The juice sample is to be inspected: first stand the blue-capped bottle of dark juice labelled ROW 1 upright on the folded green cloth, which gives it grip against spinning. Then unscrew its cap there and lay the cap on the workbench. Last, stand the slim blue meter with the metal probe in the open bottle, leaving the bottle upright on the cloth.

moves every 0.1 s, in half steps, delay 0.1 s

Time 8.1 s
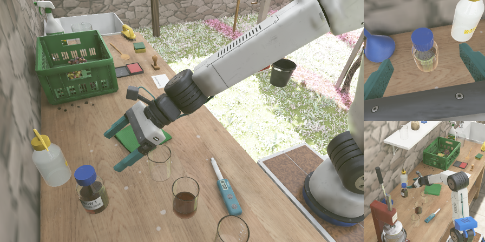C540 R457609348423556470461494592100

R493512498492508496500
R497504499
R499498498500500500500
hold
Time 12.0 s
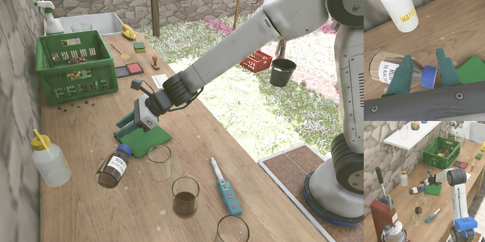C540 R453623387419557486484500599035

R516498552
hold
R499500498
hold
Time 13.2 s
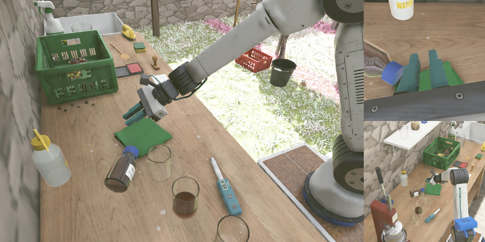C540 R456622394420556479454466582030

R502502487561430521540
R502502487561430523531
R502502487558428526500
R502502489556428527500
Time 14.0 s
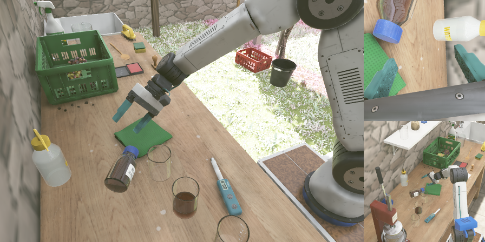C540 R456623389439561450455421458086

R505508490546424533500
R505508490542422534500
R504508494540420535500
R504510494538418535500
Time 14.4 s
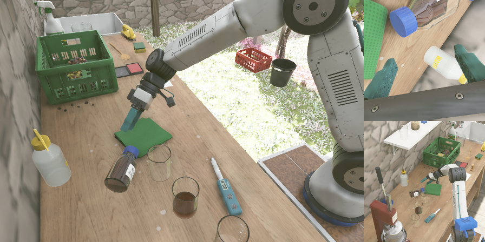C540 R457625387456568441512439422086

R506510494536418534500
R506510494533418533500
R506510494528418530500
R506510494525422527500
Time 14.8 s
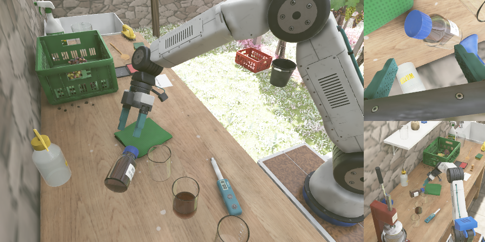C540 R458628385477575439572471437086

R505508496519434523500
R503506497512448517500
R503506497508464512500
R501504497505476507500
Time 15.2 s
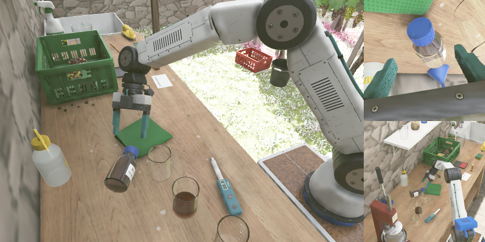C540 R459629384493581442596490474086

R500502500503488503500
hold
hold
hold
R499516479
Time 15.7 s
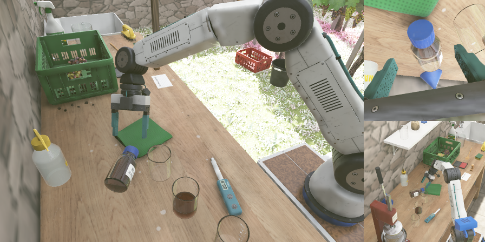C540 R459630384495582443598493482086

R495534455
R491550433498500501500
R491558427
R491554433
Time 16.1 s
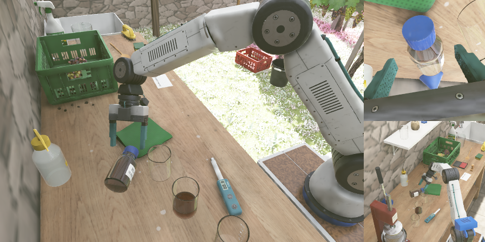C540 R458637375495582442598493482086

R494542447
R497530461
R499522473
R500512487
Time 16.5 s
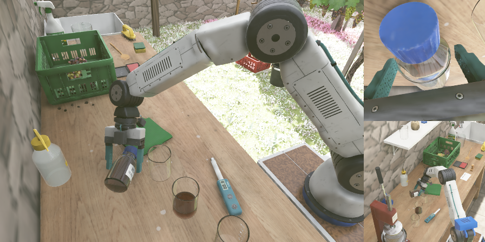C540 R457647363495581442598493482086

hold
hold
R500500500500500500460
R500500500500500500460
R500498500500500500460
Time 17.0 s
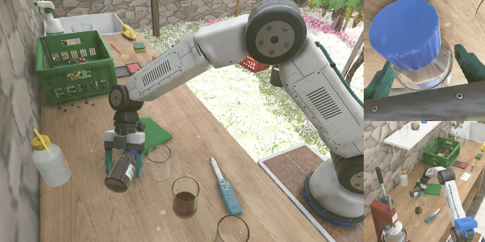C540 R456648361495581442598493482086

R500498500
R500500500500500500490
R500500500500500500490
R500494500500500500490
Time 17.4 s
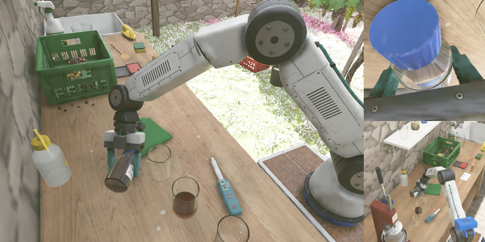C540 R456648361495581442598493482069

R500472506
R502446512500504500500
R500432519495524493500
R499430520488548485500
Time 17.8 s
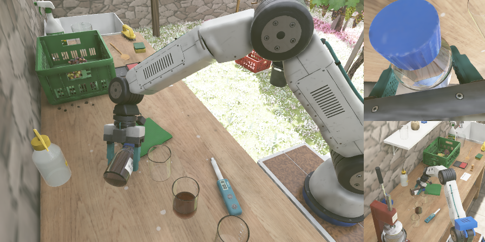C540 R457641363494581442597492478069

R497442520484568478500
R495456517478580474500
R495466517475582471500
R496470518471582468500
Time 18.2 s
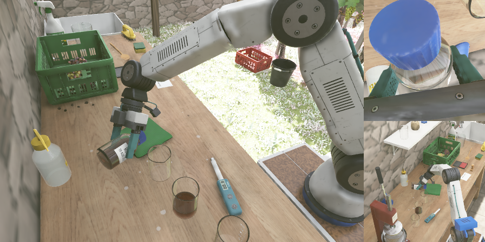C540 R456630367475575439569470434069

R496474518467580467500
R497480522463578469500
R496484525461578467500
R496486525461576467500
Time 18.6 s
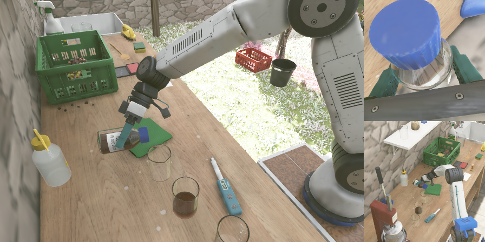C540 R455625372456568442510439421069

R499488526459574468500
R499492528454574467500
R500496530453574468500
R500498530451572471500
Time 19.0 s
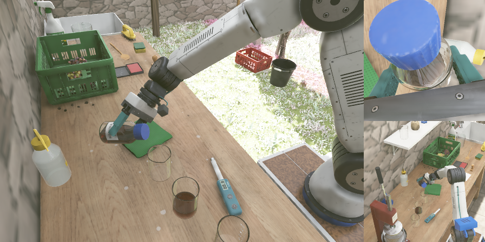C540 R454623378440563450454422457069

R500498530450570473500
R501496532448570474500
R501496533446570475500
R501498533445570477500
